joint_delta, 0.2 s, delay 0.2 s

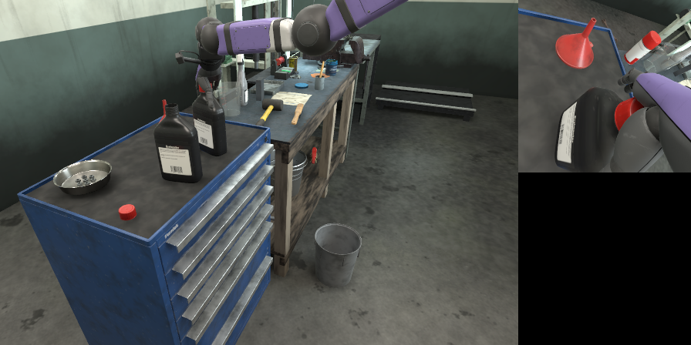R joints 3 49 42 45 -65 -2, 672 -133 1121, -12 13 -98, 68 -71 -18, 93, tips 15 -37 105, 21 131 99, 4 132 103, -13 132 100, -32 124 76. Torso joints 542. Base. Camera 100 704 1482, 37 -77 -52, -91 -42 -2

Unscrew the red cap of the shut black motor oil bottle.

R562416624206457491500t499499499i500500500r500500500l500500500 B500500500
